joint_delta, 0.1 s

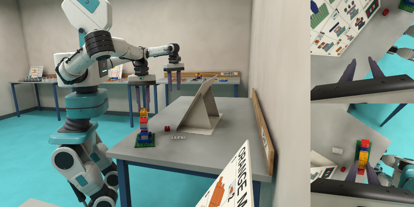R joints 117 48 -109 123 -74 82 -19, 363 -185 157, 0 0 -100, -100 1 0, 30. L joints 104 32 -96 74 -79 94 -24, 550 200 188, 0 0 -100, -91 -41 0, 48. Torso joints 332. Base. Camera 424 -1183 411, 0 97 -22, 100 -1 -5

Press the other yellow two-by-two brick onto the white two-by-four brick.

R495497498501494495505470 L500500500499500500499500 B500500500
